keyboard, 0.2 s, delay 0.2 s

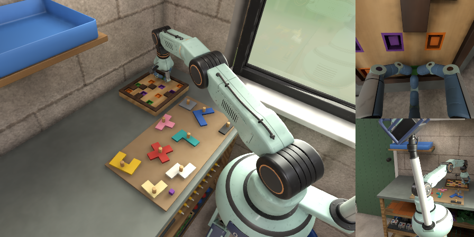R -22 705 1028, 4 98 20, -42 -16 89, 13, tips 0 -15 132, 13 7 132, -13 6 132. Base. Camera 737, 5 69 72, 100 -7 0

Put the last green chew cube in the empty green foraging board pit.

> z5 thumb 0 -5 0 index 3 3 0 middle -4 3 1
